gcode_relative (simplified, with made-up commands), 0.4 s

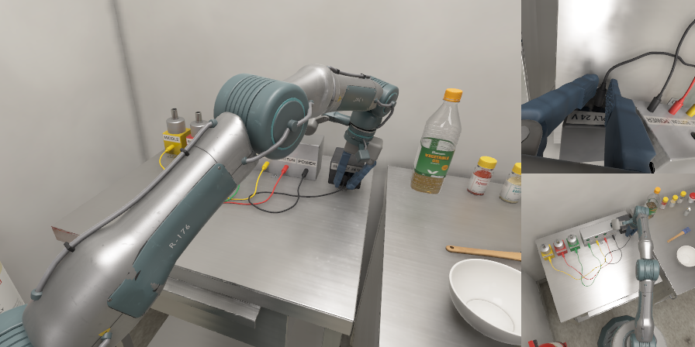R 594 -448 33, 10 17 -98, 31 93 19, 17. Base. Camera -136 -248 481, 86 2 -50, 2 -100 0

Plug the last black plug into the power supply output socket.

G91 G1 X-15.4 Y3.2 Z-6.9 A-0.5 B-2.2 C0.2 S17.0
